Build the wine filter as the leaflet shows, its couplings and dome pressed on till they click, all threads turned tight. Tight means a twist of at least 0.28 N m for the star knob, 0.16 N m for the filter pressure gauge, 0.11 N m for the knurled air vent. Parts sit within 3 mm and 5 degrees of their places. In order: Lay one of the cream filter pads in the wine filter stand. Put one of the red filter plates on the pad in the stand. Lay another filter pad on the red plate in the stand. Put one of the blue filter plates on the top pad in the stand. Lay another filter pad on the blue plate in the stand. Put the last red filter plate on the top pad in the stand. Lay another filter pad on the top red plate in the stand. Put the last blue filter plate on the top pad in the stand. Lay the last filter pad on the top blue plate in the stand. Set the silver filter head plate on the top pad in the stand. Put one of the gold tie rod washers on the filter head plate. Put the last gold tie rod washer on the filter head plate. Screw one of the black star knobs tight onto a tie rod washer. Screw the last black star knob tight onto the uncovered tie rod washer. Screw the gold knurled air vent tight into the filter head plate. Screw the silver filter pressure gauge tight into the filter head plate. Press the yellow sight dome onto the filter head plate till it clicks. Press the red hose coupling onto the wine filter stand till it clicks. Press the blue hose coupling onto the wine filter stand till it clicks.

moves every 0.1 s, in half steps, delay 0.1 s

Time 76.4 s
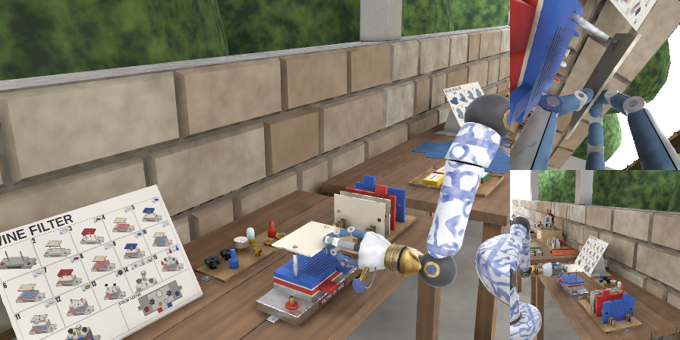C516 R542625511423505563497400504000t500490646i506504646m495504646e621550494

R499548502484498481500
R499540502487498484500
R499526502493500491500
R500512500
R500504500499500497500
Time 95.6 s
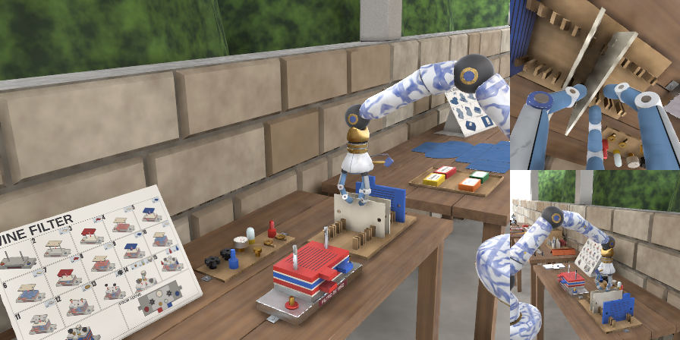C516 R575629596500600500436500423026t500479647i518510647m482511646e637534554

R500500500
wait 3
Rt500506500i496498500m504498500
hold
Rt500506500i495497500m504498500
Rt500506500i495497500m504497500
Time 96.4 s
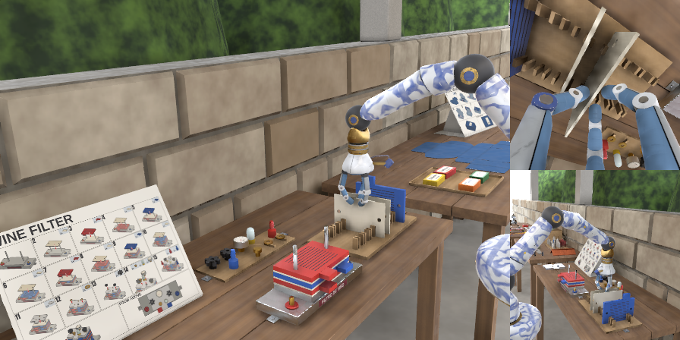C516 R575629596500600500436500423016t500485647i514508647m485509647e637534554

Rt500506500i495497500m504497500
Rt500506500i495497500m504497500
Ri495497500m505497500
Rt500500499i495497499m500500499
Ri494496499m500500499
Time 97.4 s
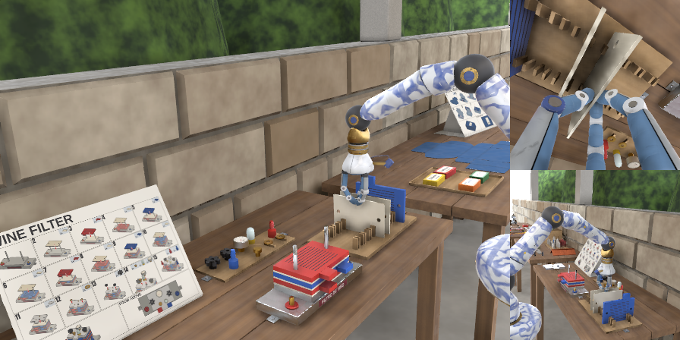C516 R575627596500600500436500423001t500491647i505506646m494506645e637534554

R498446499i483487486m516488488
R496422499t500517490
R482418491499504504500
R457426479497510514500
R436446465497518525500
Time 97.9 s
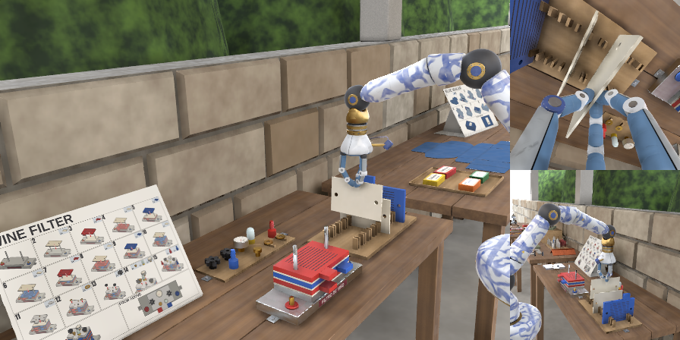C516 R568609593493600499433495426000t500491647i505505646m494505645e640531551

R426466452494524536500
R429482447494528543500i484486487
R434492444495530545500
R440494440495532547500
R446494434495532547500
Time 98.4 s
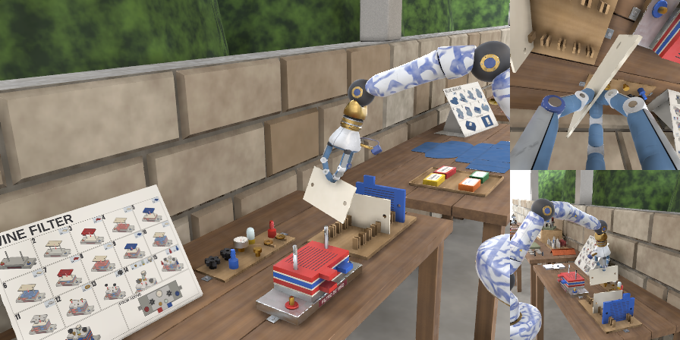C516 R551606580461592501424468444000t500491647i505505646m494505645e646525545

R450494429495532547500t500518490m515487489
R456494425495530547500
R462494421495530547500
R469494419495532547500
R475494415495532545500
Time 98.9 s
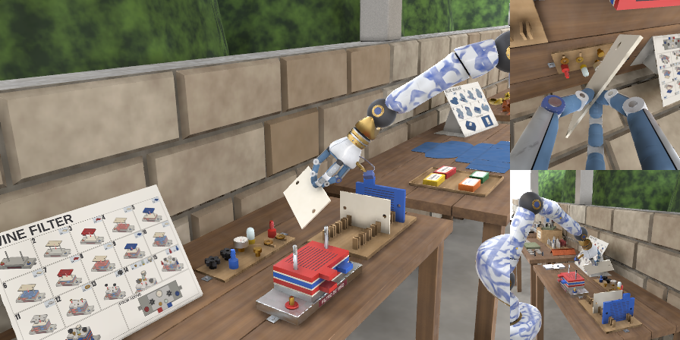C516 R539603559427567514433432470000t500491647i505505646m494505645e653520535

R481494411495532545500
R487494411495532545500t500518489i485486487e492500450
R495496414496532543500
R501500419497532542500
R504502418497530542500
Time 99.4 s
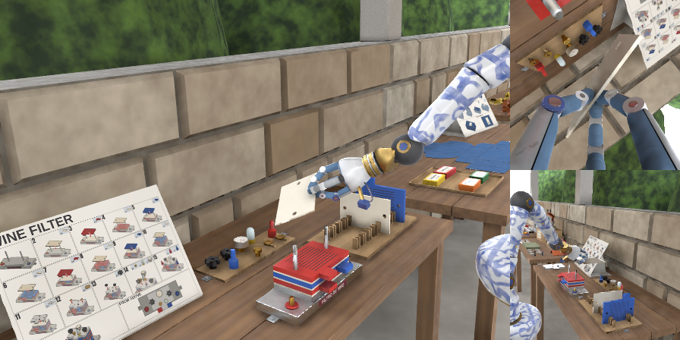C516 R537602540414540533455412488000t500491647i505505646m494505645e649521522

R507508417496532543500
R510516418498532544500
R514532415498532544500
R517552412496532543500t501519489i486485488m514487489
R515566422497526535500
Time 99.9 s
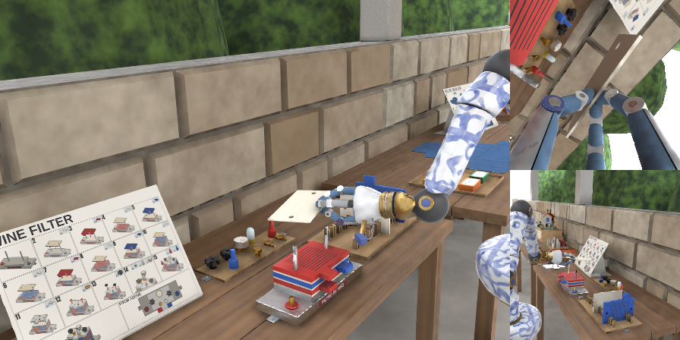C516 R541609517419507559492400500000t500491647i505505646m494505645e632534505

R511572444500516523500
R505556472500508511500
R502528490
hold
hold
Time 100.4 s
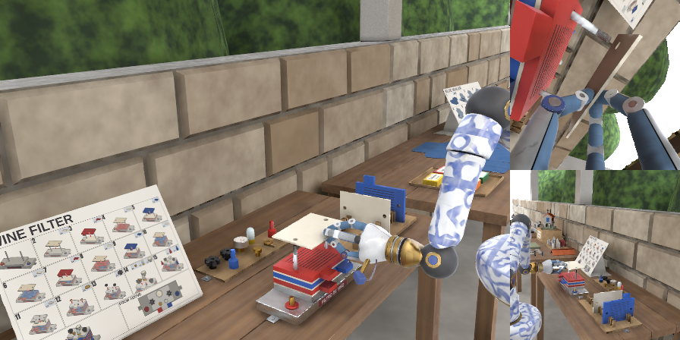C516 R542618511422501563499400500000t500491647i505505646m494505645e623546496

hold
R498506499498502499500
R498514499495504496500
R498516499
R500514500
R500512500
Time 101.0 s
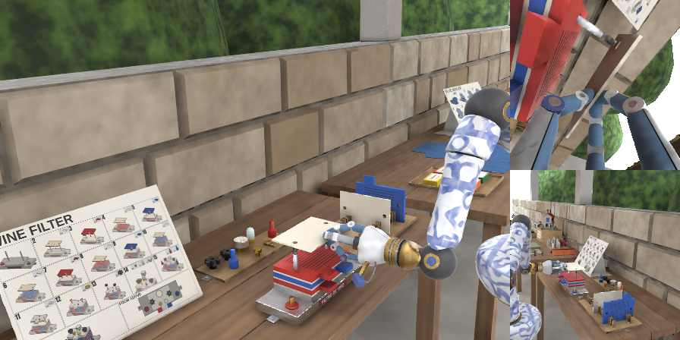C516 R542621511423504564497400502000t500491647i505505646m494505645e621548496

R500512500
hold
hold
hold
R500510500497500497500t501519488i487485488m513486489
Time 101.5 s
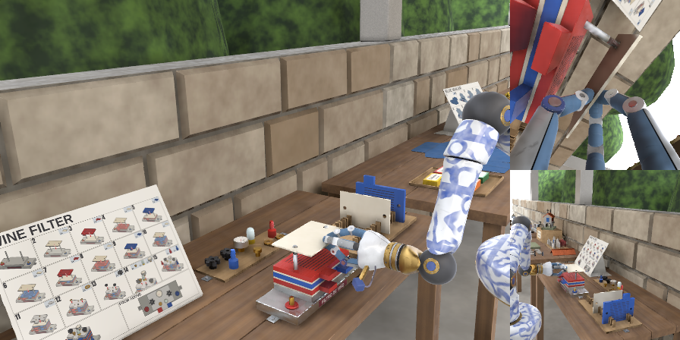C516 R542623511423504564497400502000t500491647i505505646m494505645e621549496

R500520500493500491500
R499526502487500484500
R499526502484500481500
R499524502487500484500
R500518500493500491500
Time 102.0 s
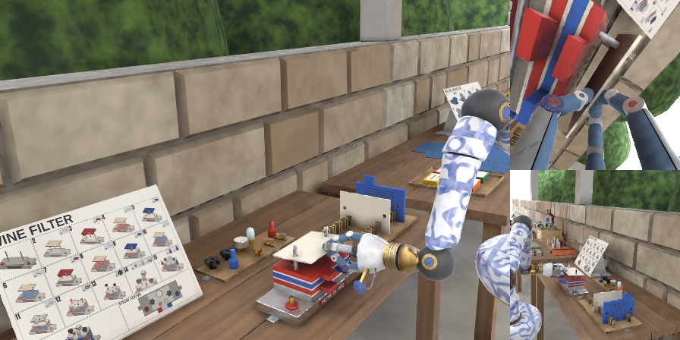C516 R542629511425518563486402511000t500490647i505504646m494504645e621547499

R500510500495500496500t501520488i487485489m512487490
hold
hold
R500498500
Rt501515491i490490492m510491493
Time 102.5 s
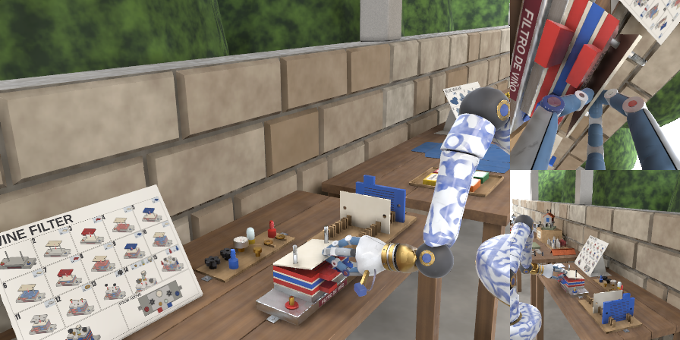C516 R542631511425522563483402514000t500490647i505505646m494505645e621547499

R503498499t500505498i497496498m503496498
R505500498t500499500i501500500m499500500
R507500494t500499500i501501500m499501500
R512500492t500499499i501501499m498501499
R518498486t500499499i502501499
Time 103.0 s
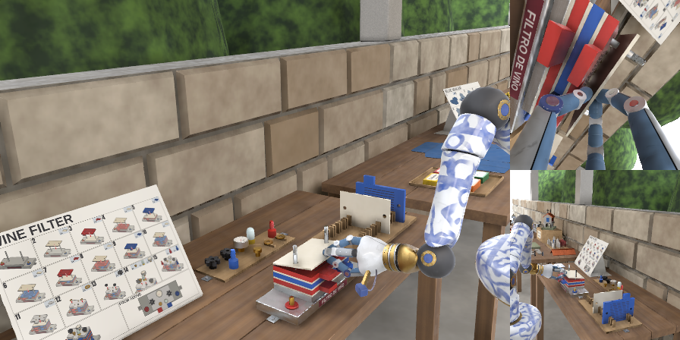C516 R543631510425522563483402514005t500487648i507506646m492506645e621547499

R524496482t500495499i506503500m495503500
R533482481501498498500t500490499i512506500m489506501
R541466488501496496500t500489500i512506501m489506502
R541458522501494492500t500493500
R532458562502488484500i504501500
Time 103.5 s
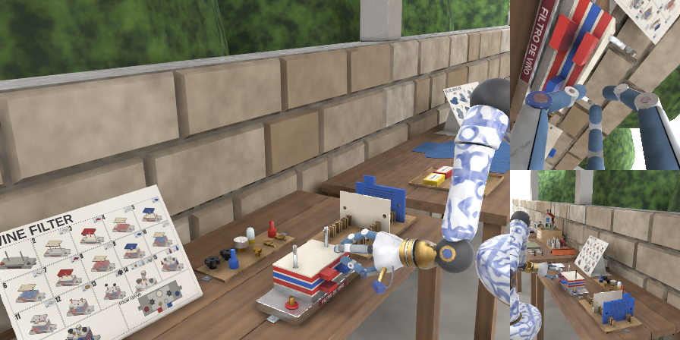C516 R552624510424525560479403513031t500476647i520512647m481512646e627539500

R521464594504480474500i502500500
R516472609503472465500m499500500
R513478610503468460500
R514482606503468458500
R517484601504468461500
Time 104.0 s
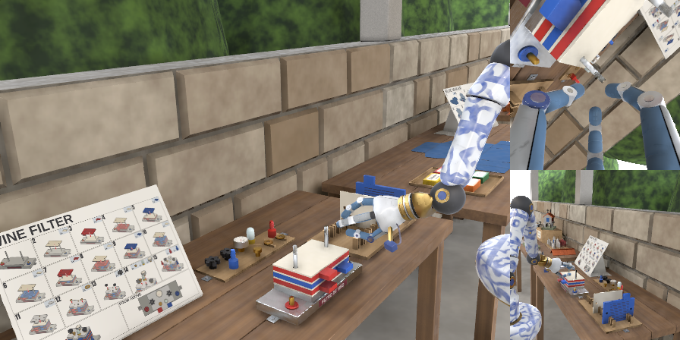C516 R555619534422545543451413502032t500476647i521512646m480512646e647522520

R518484597504468461500
R519484595503470460500
R520484593502470462500
R523482595502468462500
R529482597503468460500
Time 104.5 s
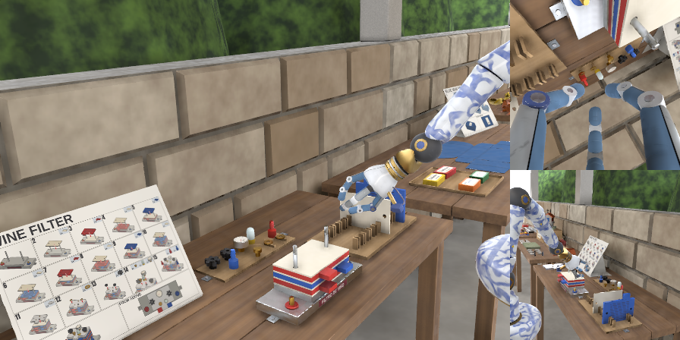C516 R560615558432569523427434481032t500476647i521512646m480512646e662516529

R534480599503468460500
R536480600501468460500
R540478601501466460500
R542478602501464458500
R545476601503464458500
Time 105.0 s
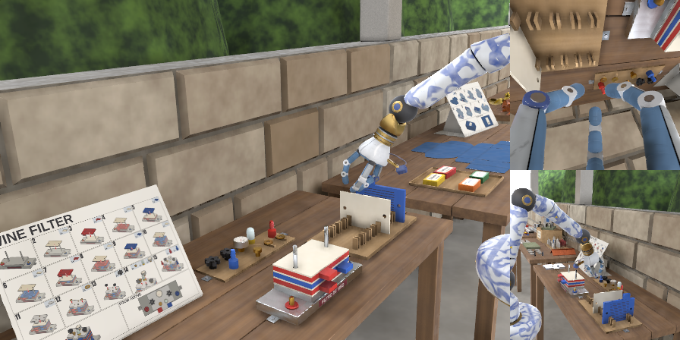C516 R572609586459591506419466453032t500476647i521512646m480512646e659518538

R546476602503466458500
R546474602501466460500
R546476604501466460500
R546482608502468462500
R543492609502472467500
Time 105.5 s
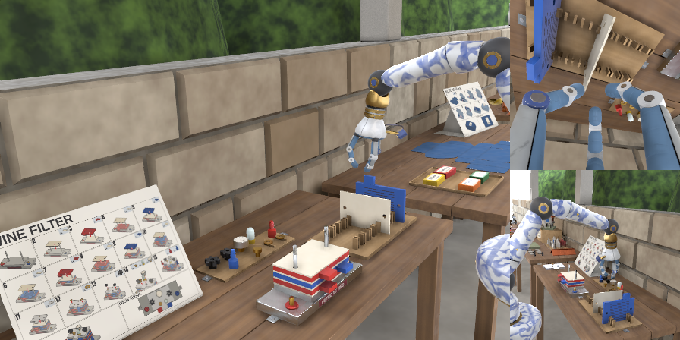C516 R584603611488599500428492431032t500476647i521512646m480512646e648527553

R536510602500480477500
R526532587501488486500
R513550554500494494500
R504554523501498498500
R500538504
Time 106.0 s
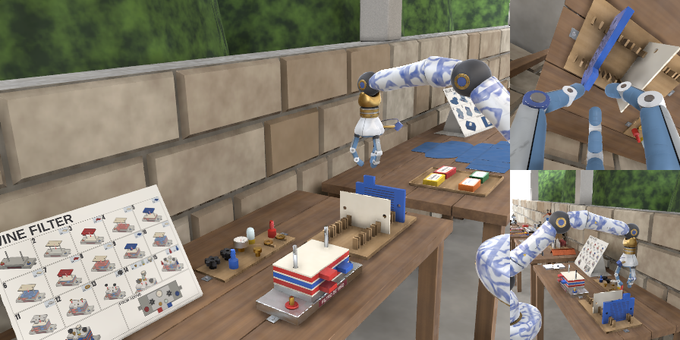C516 R590613629501600499436500423032t500476647i521512646m480512646e641539567

hold
hold
R498498499
hold
R498502499
R498510499
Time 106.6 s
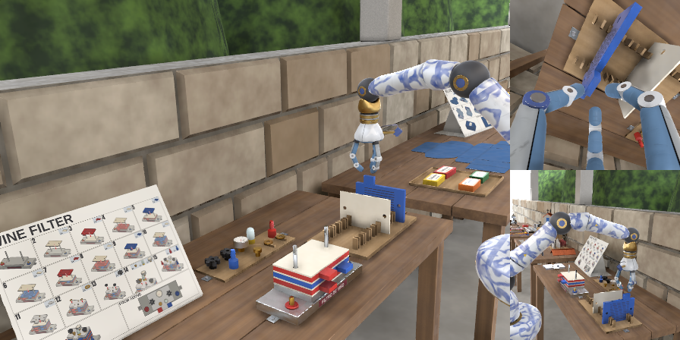C516 R590613629500600500436500423032t500476647i521512646m480512646e641539567

R497522501e490506498
R497532501
R500534500
R502528501
R500518500
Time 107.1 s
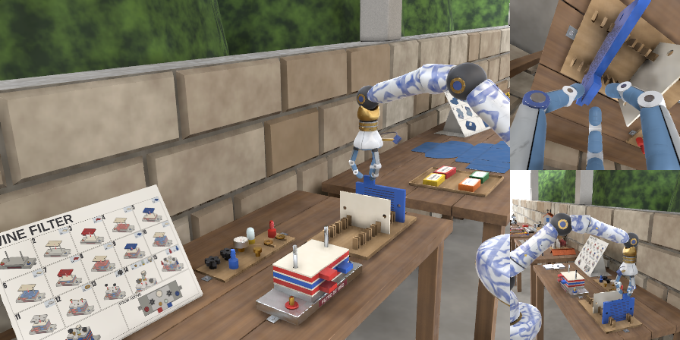C516 R590621630500600500436500423032t500476647i521512646m480512646e639540567

R500510500
hold
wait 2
Rt500503500i498499500m502499500
Rt500505500i496498500m504497500
Rt500505500
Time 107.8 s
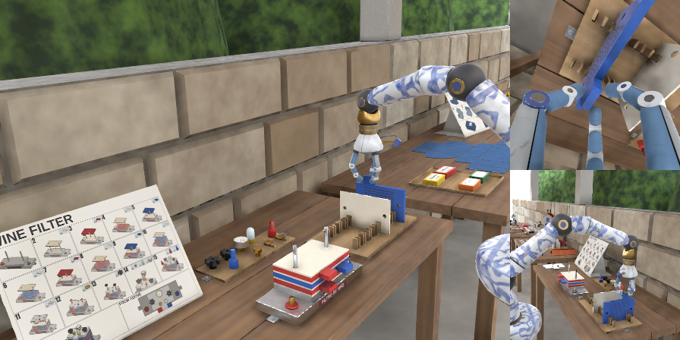C516 R590622630500600500436500424028t500478647i519511646m481511647e639541567

Rt500505500i496498500m504497500
Rt500505500i496498500m504498500
Rt500505500i496498500m504498500
Rt500500499i496497500m505497500
Rt500499500i500499500m505497500
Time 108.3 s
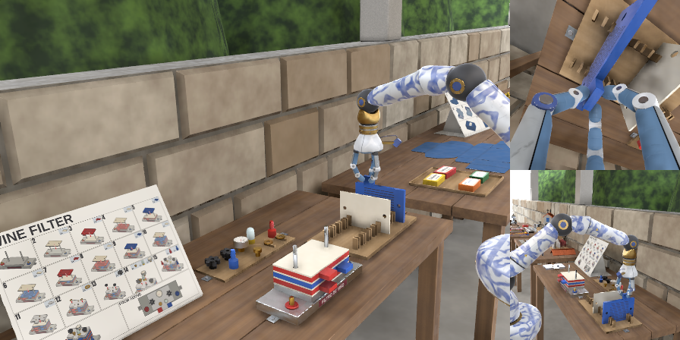C516 R590622630500600500436500424018t500483647i514509647m486509647e639541567

Ri501500500m505496500
Rm505496500
Rm506496499
Rm507495499
Rt500509496i490494495m511493493
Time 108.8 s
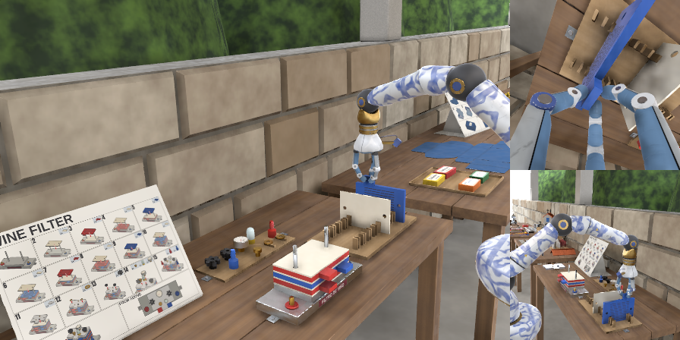C516 R590622630500600500436500424015t500481648i515509647m492506648e639541567

Rt500525486i472484480m527483476
Rt500537474i461477462m537476456
Rt500539470i463478459m536475453
R500496500t500538471i465478461m535475455
R500482500t500537472m536475453
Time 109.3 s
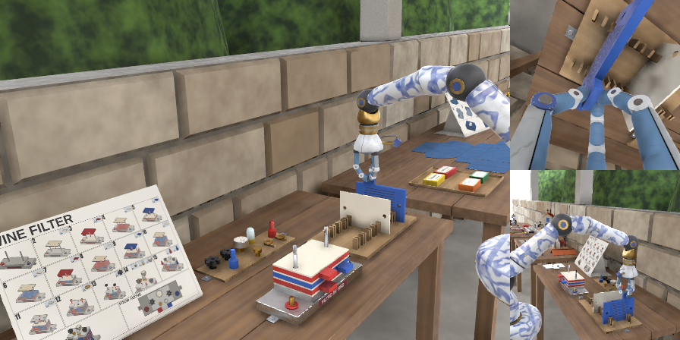C516 R590622630500600500436500424005t500484646i507506643m497506645e639541567

R500462500
R500434500
R499412497
R491392490500502504500
R482386480501506509500
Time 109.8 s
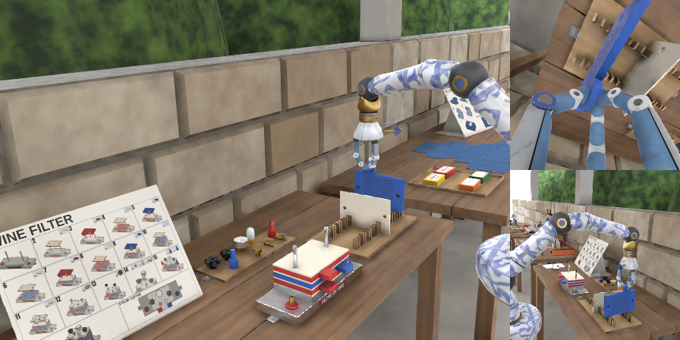C516 R589604629499600500435499424005t500485645i507506643m498506645e641537566

R463396462500514517500
R444412444499520525500
R431436430498526533500
R422458425499530540500
R421480422499532542500
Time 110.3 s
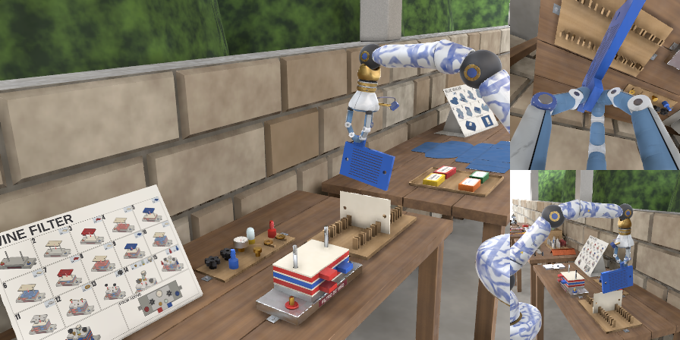C516 R576585617479598502425485435005t500485645i507506643m498506645e647528555

R422492420499532542500
R423502421498532544500
R425508422498532544500
R432512422498532544500
R437516420496530543500
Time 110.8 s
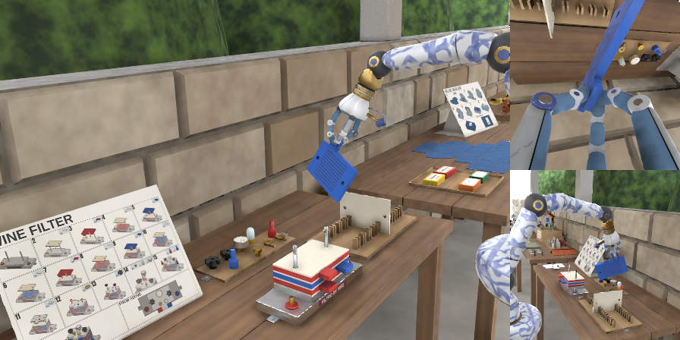C516 R555584597446583512421455459005t500485645i507506643m498506645e655520541

R442518417496530543500
R448520418496528543500
R456522414496528543500
R468524412494526543500
R475524409494524543500
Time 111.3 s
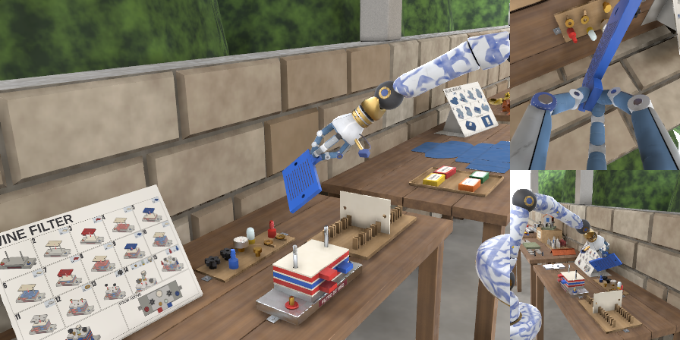C516 R541588576424559527436426480005t500485645i507505643m498506644e658518530

R485526411495524541500e483504466
R494526412495524541500
R502526417495524541500
R507528415495522541500m535474454
R514528413495522541500
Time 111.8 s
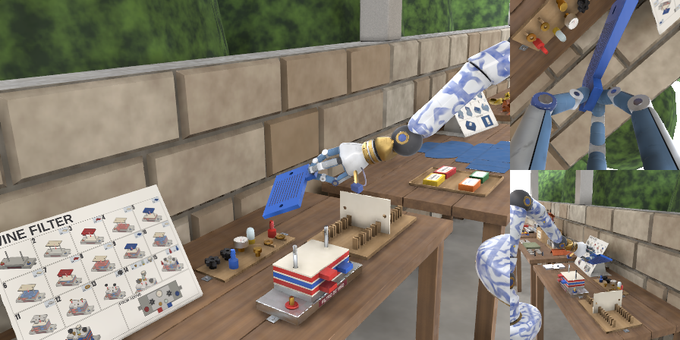C516 R539595552415529544467406497005t500485645i508505643m498506644e651520522

R519530413494522543500
R524532411494522543500
R533540403494522543500
R540546397495520541500
R543554401496516533500
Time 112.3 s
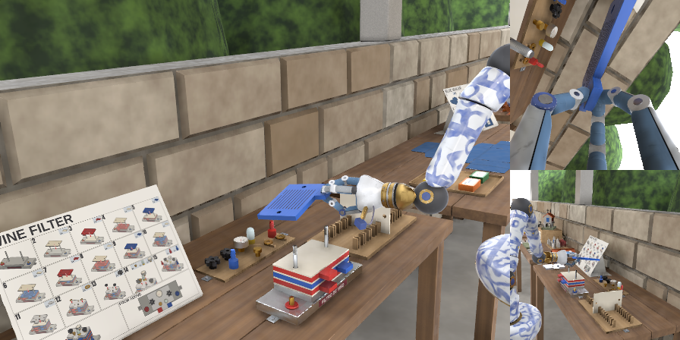C516 R546603531418504558499400505005t500485645i508505643m499506644e634531507

R538558412498512523500
R528556440t500536473
R514546469
R505526491501500503500
R501510498
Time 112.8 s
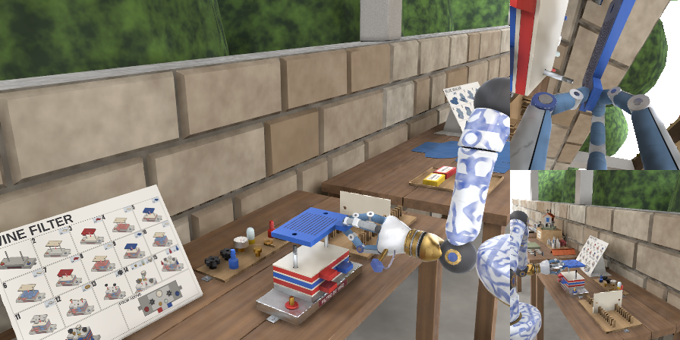C516 R554616515423495563512401506005t500485645i508505643m499506644e625544495

hold
hold
R500502500499500504500
R500506500496500505500
R500508500494500504500
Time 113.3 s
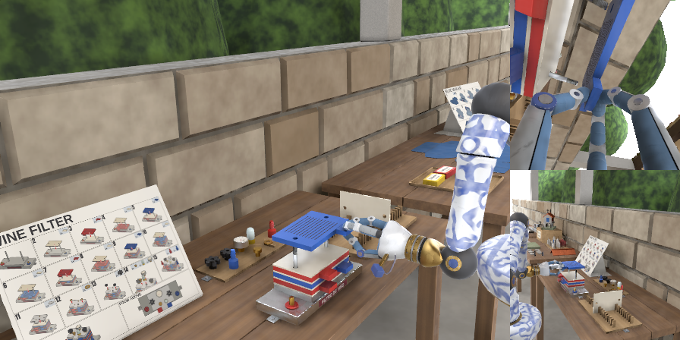C516 R554617514423494563514401507005t500485645i508505643m499506644e624545495

R499508502
R499510502497500503500
R500512500
R500512500
R500510500
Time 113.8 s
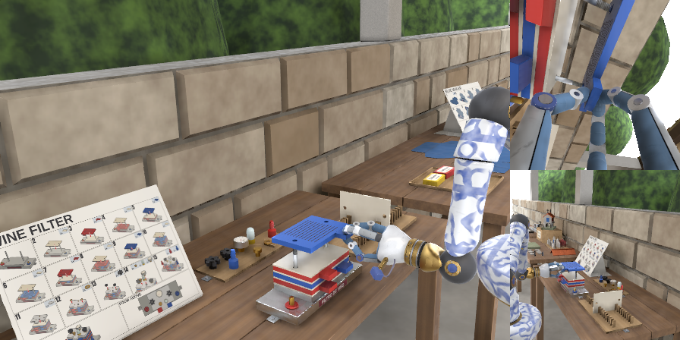C516 R553620515423494563515402510005t500485645i508505643m499506644e623547494

R500506500
hold
hold
hold
R502512501500500500500
R502528501
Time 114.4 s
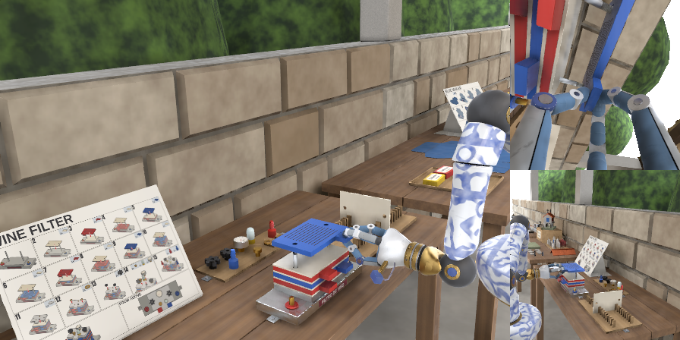C516 R553622515423494563515402510005t500485645i508505643m499506644e622549494

R500540500497500497500
R500542500
R500534500497500497500
R500524500
R500510500
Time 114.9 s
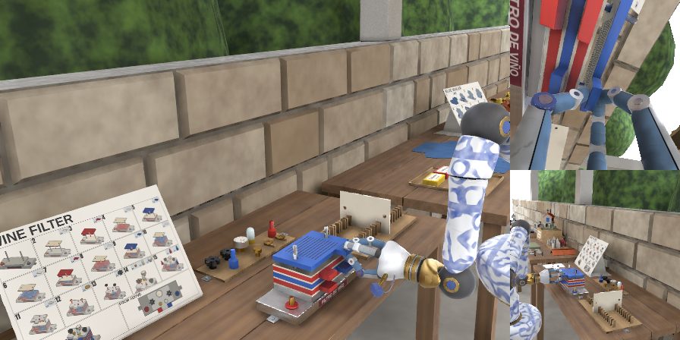C516 R553631515423498564513401512005t500485645i508505643m499506644e618555492

hold
hold
hold
R503500497t500520489i479487484m521484481
R506500496t500500501i499500500m501500500
R509500493500498500500t500499500i501500500m499500500
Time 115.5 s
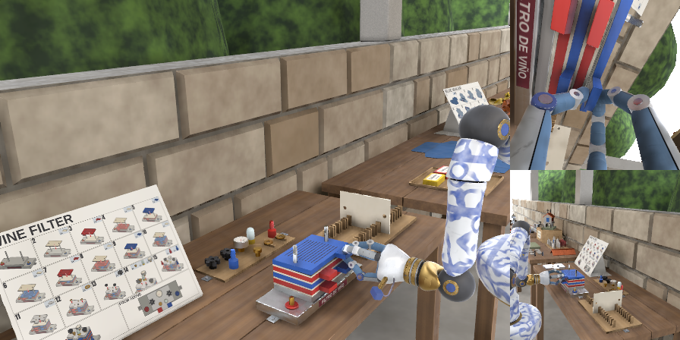C516 R553632515423498564512401512006t500484645i508505643m498507645e618555492

R513498490t500499499i501500499m499500499
R519498484t500500498i501500499m499500498
R527494480t500499499i501501500m499501499
R535474475499500497500t500498499i502502500m498501499
R538452478501496492500t500497500i503502501m494502501
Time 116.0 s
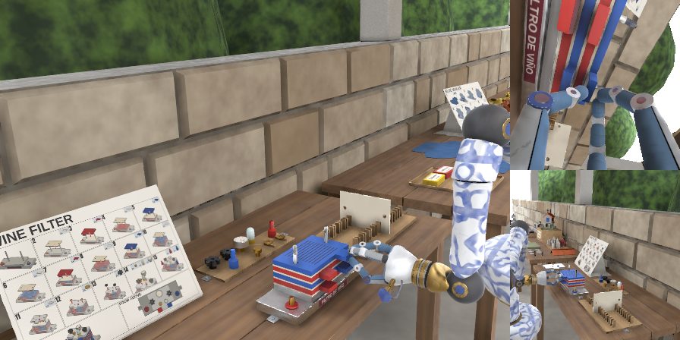C516 R558631511422498563512401512011t500481645i511506644m496508645e621552490

R523436507503492486500t500499501i505503502m489503502
R499432540504488478500i505503502m489502502
R479440571507482466500i504502502m492501501
R467454584508476458500i503501501
R466466588507472453500i502501501m497500500
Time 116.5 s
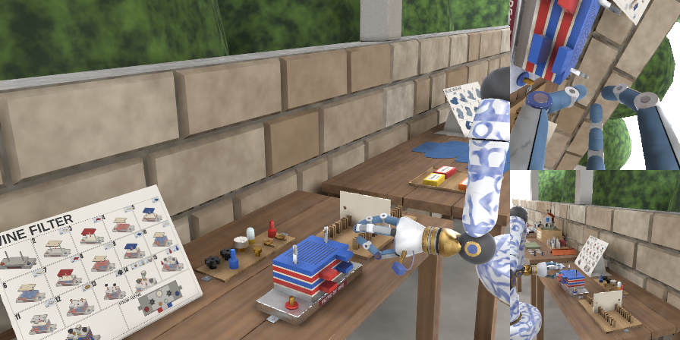C516 R559616518417513554490401508023t500479646i516510646m484510646e636530506

R467472586507472453500
R474478584509472454500
R476482583508472456500
R482486581506474457500
R488488581506474457500
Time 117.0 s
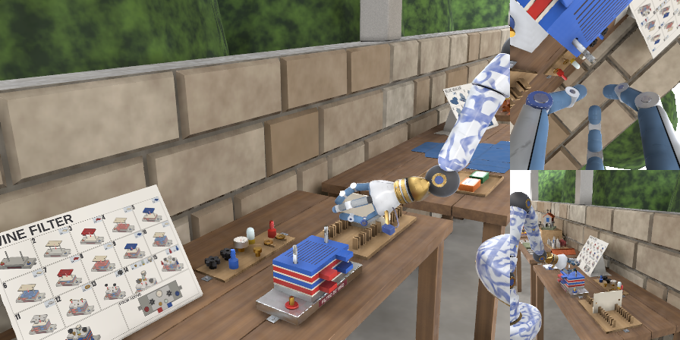C516 R551611540417543535452412494026t500479646i518510646m482510646e654519523

R497490580506472457500
R505492581505470455500
R513492582505470455500
R519494583505468455500
R529494580505468455500
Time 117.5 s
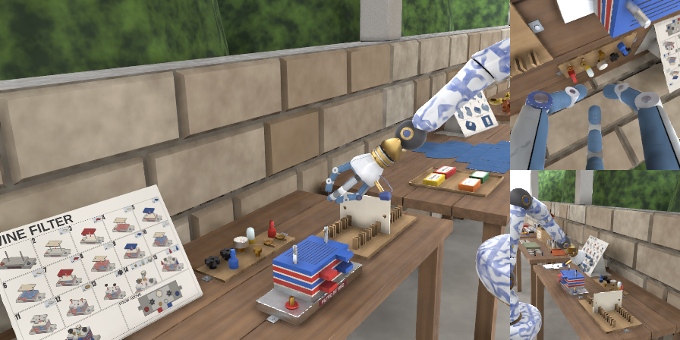C516 R552609562434574516426440471026t500479646i518510646m482510646e658517531

R535492576505468455500
R541492572503466454500
R543494570502466456500
R544494569502466456500
R547494567502466456500
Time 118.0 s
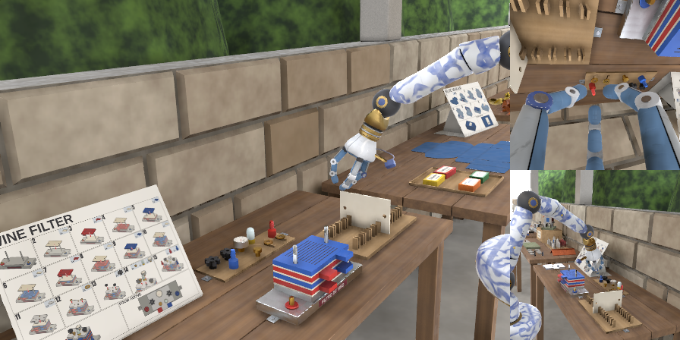C516 R564608581464593504421472445026t500479646i518510646m482510646e652521540

R550496571502466456500
R553504574501468458500
R553522574501472464500
R548542570501478470500
R531558548500486483500
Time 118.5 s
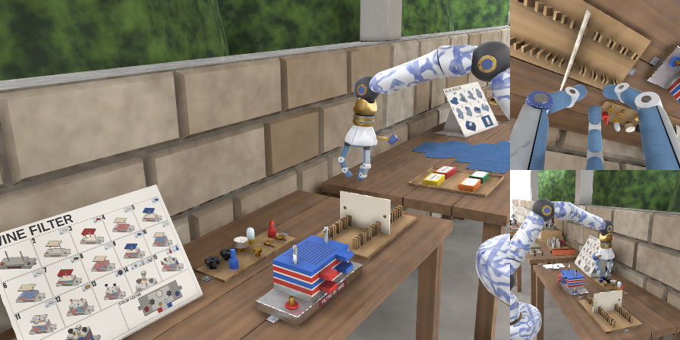C516 R577610598495600500433496426026t500479646i518510646m482510646e642529551

R515562523501494492500
R504540506
R502516501
hold
hold
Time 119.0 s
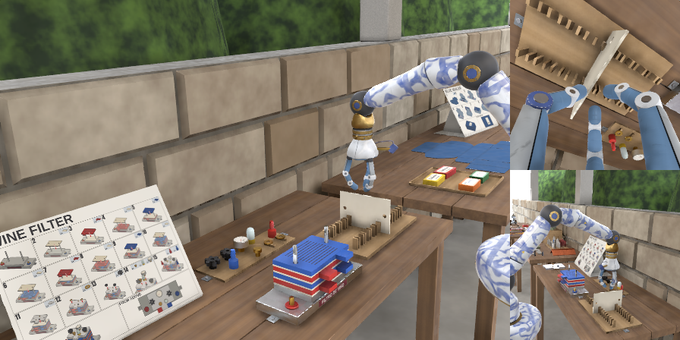C516 R580620603501600500436500423026t500479646i518510646m482510646e640532554

R500510500
R503522499
R503532499
R503536499
R500530500
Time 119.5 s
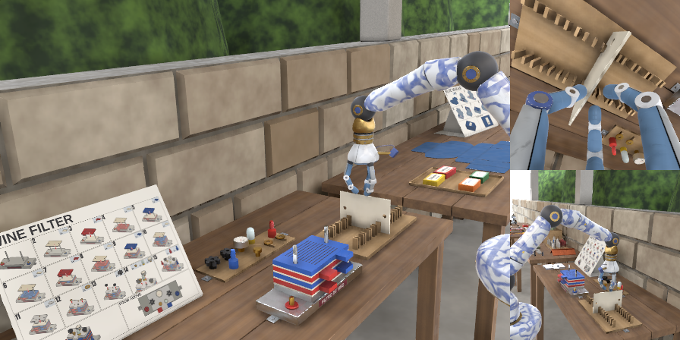C516 R580626603501600500436500423026t500479646i518510646m482510646e639533555

R500520500
hold
hold
hold
R500500500t500504500i496498500m504498500
hold
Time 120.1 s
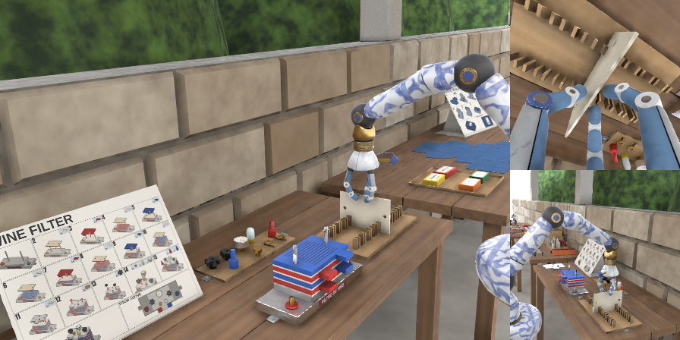C516 R580629603500600500436500424025t500480646i517510646m482510646e638534555

Rt500504500i496498500
Rt500504500i496497500m504498500
Rt500504500i496497500m504498500
Rt500504500i496497500
Rt500504500i496498500m504498500
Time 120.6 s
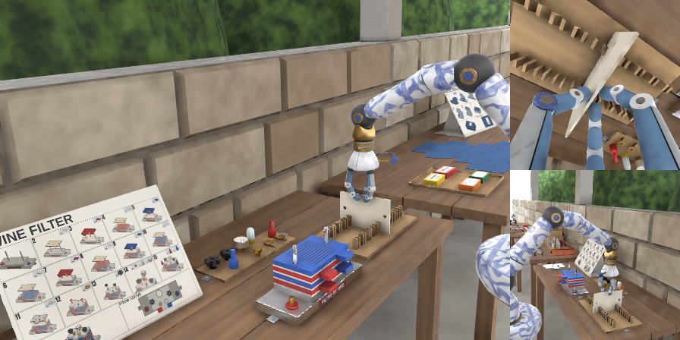C516 R580629603500600500436500424011t500487646i511506647m488507646e638534555

Rt500504500i495498500m504498500
Rt500499500i499500500m504498500
Rt500499500m504497500
Rm505497500
Rm503498500
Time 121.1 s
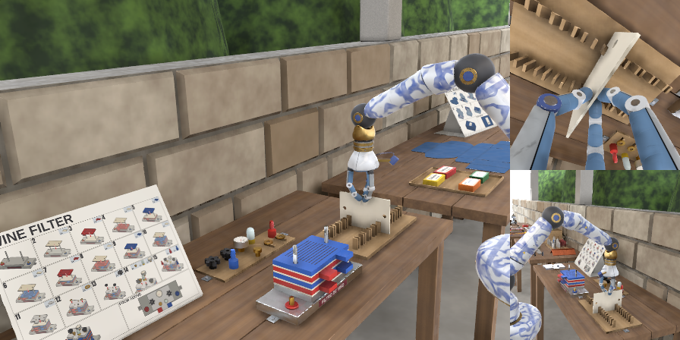C516 R580629603500600500436500424006t500487647i509506647m493505647e638534555

Rt500507497i492495496m507496496
Rt500513493i485490490m513491490
Rt500517490i480488486m518488485
Rt500516491m517489486
R500490500
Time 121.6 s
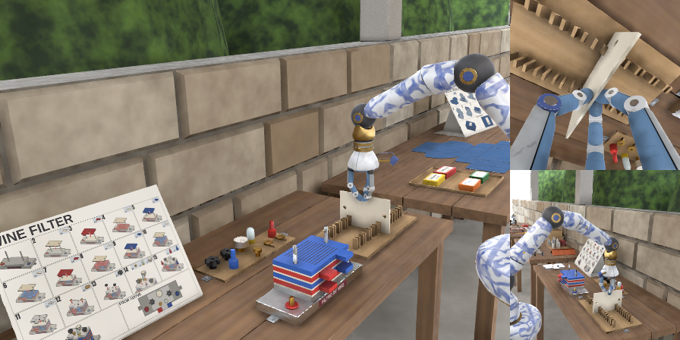C516 R580629603500600500436500424000t500489646i506504645m495504646e638534555

R500474500t500515492
R500452500
R500430500
R490422494501502503500
R469424481500504506500
